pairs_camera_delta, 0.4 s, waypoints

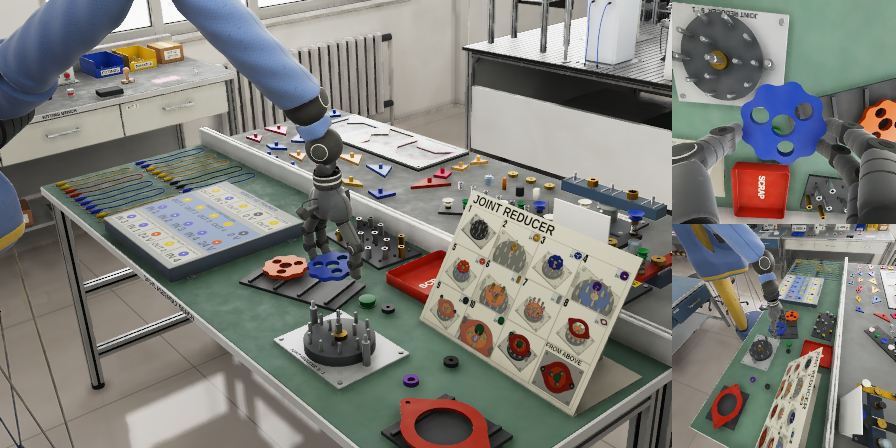R 0 77 1704, 9 89 45, -62 -30 72, 99, tips 0 -65 177, 15 62 178, -15 52 178. Base. Camera 905, -6 -91 -41

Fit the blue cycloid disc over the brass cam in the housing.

position x=-1 y=+17 z=-38 rotation rx=-2.8 ry=-22.7 rz=-10.0 grip=-15 thumb thumb_x=+0 thumb_y=+12 thumb_z=+0 index index_x=+0 index_y=-9 index_z=+0 middle middle_x=+0 middle_y=-10 middle_z=-1 | base forward=+0 left=+0 turn_left=+0.0
